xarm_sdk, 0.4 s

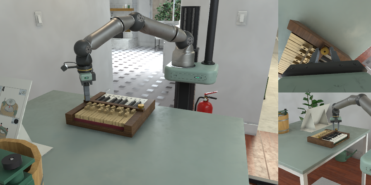R 664 -323 82, 0 0 -100, -76 -65 0, 36. Base. Camera 1494 266 464, -87 -34 -34, -37 93 0
arm.set_servo_cartesian([663.7, -323.1, 82.4, 179.9, -0.1, -49.7])
arm.set_gripper_position(280)
base.move(0.0, 0.0, 0.0)

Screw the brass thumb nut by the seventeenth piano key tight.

arm.set_servo_cartesian([664.1, -322.9, 82.2, 179.9, -0.2, -49.8])
arm.set_gripper_position(103)
